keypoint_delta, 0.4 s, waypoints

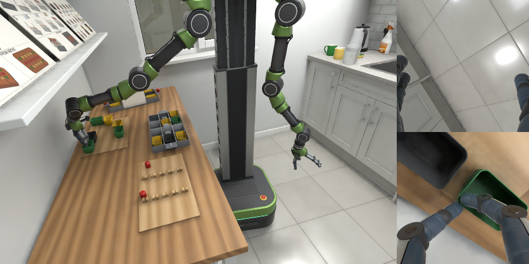R -705 624 1004, 0 100 0, 86 0 -51, 13, tips 0 -9 145, 12 6 145, -12 37 147. L 596 988 1071, 44 87 -24, -75 50 43, 126, tips 0 75 145, 12 -74 147, -12 -74 147. Base. Camera 1539, -5 53 85, 100 10 0

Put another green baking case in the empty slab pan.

R500500500511500493489500507t500504499i500495498m500500500 L500500500 B500500500
